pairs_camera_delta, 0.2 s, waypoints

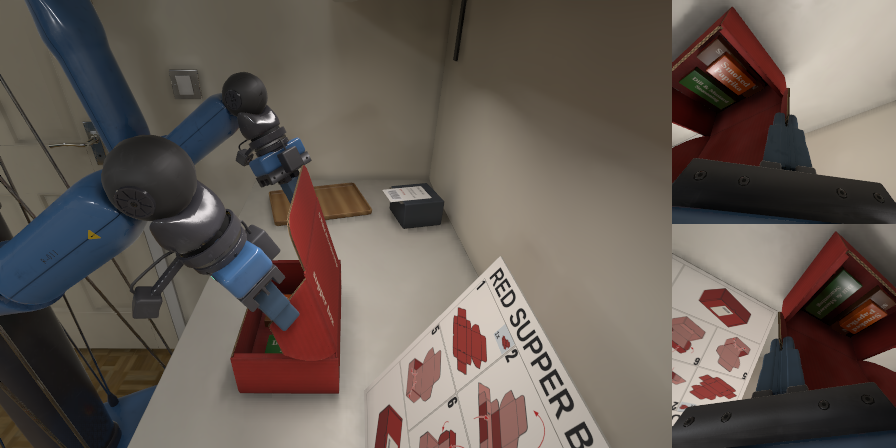R -65 112 457, 44 68 58, -63 -23 74, 2. L -58 -29 695, 43 85 30, 66 -53 53, 2. Base. Camera 518, -1 -86 -51

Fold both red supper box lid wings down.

R: position x=-5 y=-5 z=+9 rotation rx=+4.1 ry=+13.2 rz=+9.1 grip=-1 | L: position x=-5 y=+7 z=-9 rotation rx=-4.1 ry=-14.5 rz=-6.9 grip=-2 | base forward=+0 left=+0 turn_left=+0.0
